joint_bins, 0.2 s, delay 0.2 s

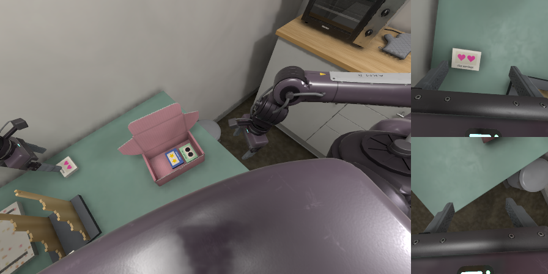R joints 69 89 -89 135 -64 -10 53, 310 -271 963, 8 19 -98, 98 -20 4, 88. L joints 92 55 -111 70 -63 17 44, 563 380 956, 9 -20 -98, -90 -44 0, 104. Torso joints 821. Base. Head -26 60. Camera 115 -29 1515, 45 -22 -87, -43 -90 0

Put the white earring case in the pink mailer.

128 128 128 129 128 128 128 203 127 126 127 123 128 131 125 241 128 128 128 128 128 128
